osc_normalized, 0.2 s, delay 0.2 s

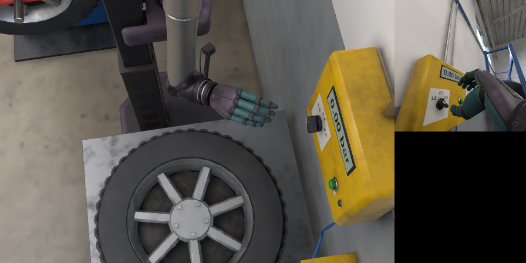R 220 -433 1294, 90 -39 -20, -2 -48 87, 51, tips 15 14 124, 21 80 125, 4 80 125, -12 81 122, -27 83 109. Camera 11 -893 2406, 3 36 -93, 99 -15 -2

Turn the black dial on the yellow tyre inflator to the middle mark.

[0.001, 0.001, -0.006, 0.000, 0.000, 0.000, -0.08, 0.000, 0.000, 0.000, 0.000, 0.000, 0.000, 0.000, 0.000, 0.000, 0.000, 0.000, 0.000, 0.000, 0.000, 0.000]
